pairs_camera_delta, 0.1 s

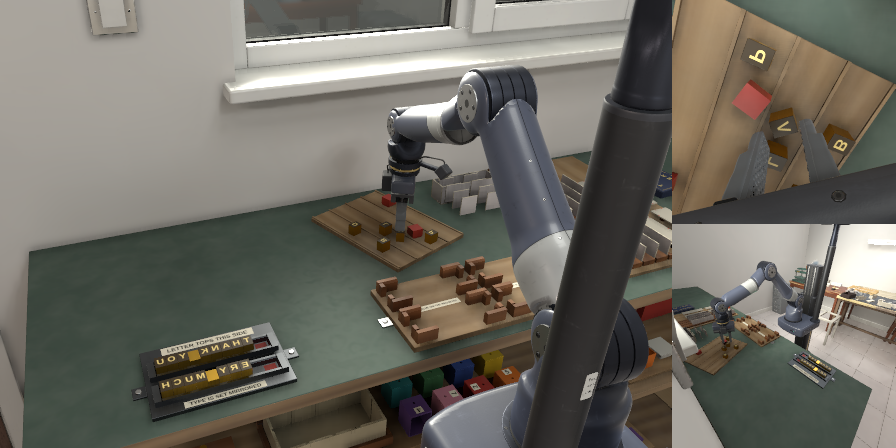R 141 -7 1352, -1 86 50, -13 50 -86, 31. Base. Camera 728, 1 -86 -50

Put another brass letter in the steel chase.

position x=+0 y=+6 z=+3 | base forward=+0 left=+0 turn_left=+0.0
